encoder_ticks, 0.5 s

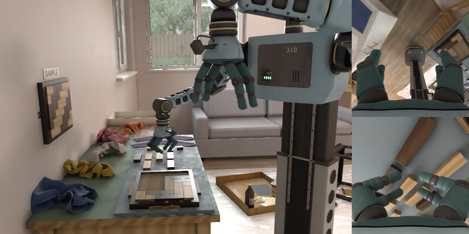R joints -51 47 34 111 57 -77 -3, 245 -501 56, 2 1 -100, 100 -4 2, 28, tips 19 -22 109, 19 22 109, -19 23 109, -19 -22 109. L joints 104 19 -87 63 -82 102 -45, 560 109 397, 0 0 -100, 0 -100 0, 112, tips 19 66 131, 19 -66 131, -19 -66 131, -19 66 131. Torso joints 817. Camera 1074 536 491, -65 -74 -20, -75 66 -2
1468,2586,2435,3305,2700,1175,2009,28,19,-22,109,19,22,109,-19,23,109,-19,-22,109,3227,2269,1057,2770,1120,3212,1540,112,19,66,131,19,-66,131,-19,-66,131,-19,66,131,817

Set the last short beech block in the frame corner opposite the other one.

1514,2502,2593,3047,2712,1149,2037,28,19,-22,109,19,22,109,-19,23,109,-19,-22,109,3226,2269,1056,2769,1119,3212,1539,112,19,66,131,19,-66,131,-19,-66,131,-19,66,131,817
